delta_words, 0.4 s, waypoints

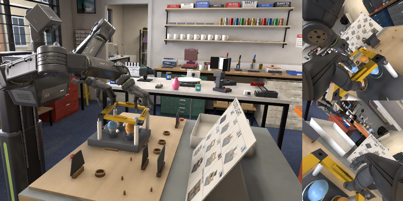R -26 302 972, 11 99 -3, 97 -12 -23, 42, tips 12 12 105, 20 66 106, 6 67 105, -8 34 55, -18 33 50. L -197 290 1012, 23 97 -7, -93 24 29, 42, tips 12 -12 104, 20 -66 106, 6 -67 105, -9 -34 55, -18 -33 50. Base. Camera 476, 1 26 97, 100 -3 0

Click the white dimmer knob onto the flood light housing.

R right 3 down 1 away 7 tipaway 5 ccw 1 tipleft 6 open 1t500500500i500500500m500500500r500500501l500500500 L right 7 away 2 tipaway 7 ccw 5 tipleft 11 open 1t500500500i500500500m500500500r500500500l500500500 B500500500
